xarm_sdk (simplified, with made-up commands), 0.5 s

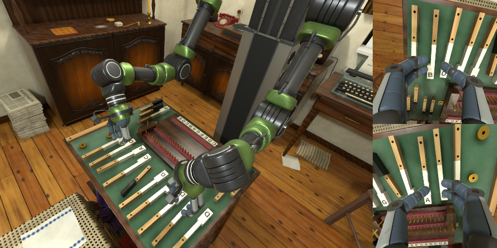R 649 -108 864, 10 0 -99, -5 -100 0, 23, tips 0 -19 143, 12 21 145, -12 21 145. L 650 213 863, 10 0 -100, 5 -100 1, 24, tips 0 20 144, 12 -21 145, -12 -21 145. Base. Camera 869 364 1397, -58 -47 -66, -70 71 11
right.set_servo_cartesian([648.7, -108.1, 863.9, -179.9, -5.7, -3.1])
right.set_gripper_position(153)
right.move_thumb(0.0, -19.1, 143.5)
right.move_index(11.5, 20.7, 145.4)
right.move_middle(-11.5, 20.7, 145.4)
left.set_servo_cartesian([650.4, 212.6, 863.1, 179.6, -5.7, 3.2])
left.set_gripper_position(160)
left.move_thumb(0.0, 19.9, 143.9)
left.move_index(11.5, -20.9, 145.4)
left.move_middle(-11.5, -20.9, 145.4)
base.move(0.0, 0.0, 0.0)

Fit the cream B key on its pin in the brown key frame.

right.set_servo_cartesian([662.1, -81.1, 828.7, -179.9, -0.2, -4.4])
right.set_gripper_position(138)
right.move_thumb(0.0, -19.8, 145.3)
right.move_index(11.5, 18.5, 146.3)
right.move_middle(-11.5, 18.5, 146.3)
left.set_servo_cartesian([663.8, 217.4, 829.1, 179.7, -0.1, 3.9])
left.set_gripper_position(0)
left.move_thumb(0.0, 10.9, 141.9)
left.move_index(11.5, -12.3, 144.2)
left.move_middle(-11.5, -12.3, 144.2)
base.move(-0.1, 0.0, 0.0)
